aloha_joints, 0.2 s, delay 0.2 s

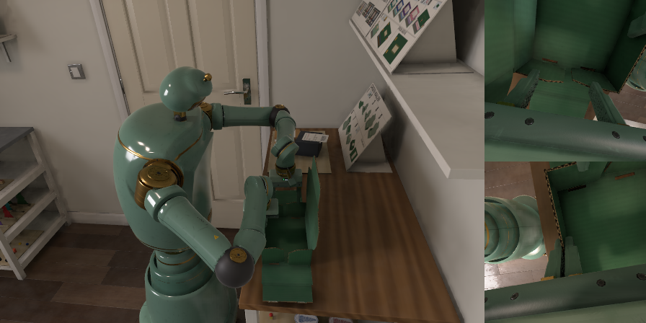R joints 82 40 -84 132 100 -89 23, 362 -59 51, 0 35 -94, 100 6 2, 3. L joints 95 20 -88 109 120 -113 39, 438 35 81, 2 0 -100, -100 -6 -2, 75. Torso joints 238. Base. Camera 485 -972 845, -16 85 -51, 99 15 -7
[1.667, 0.351, -1.527, 1.897, 2.096, -1.971, 0.676, 0.68, 1.426, 0.695, -1.461, 2.308, 1.742, -1.559, 0.407, 0.02, 0.238, 0.000, 0.000, 0.000]

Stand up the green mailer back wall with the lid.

[1.646, 0.347, -1.532, 1.884, 2.084, -1.964, 0.660, 0.69, 1.428, 0.693, -1.460, 2.301, 1.753, -1.560, 0.401, 0.23, 0.238, 0.000, 0.000, 0.000]
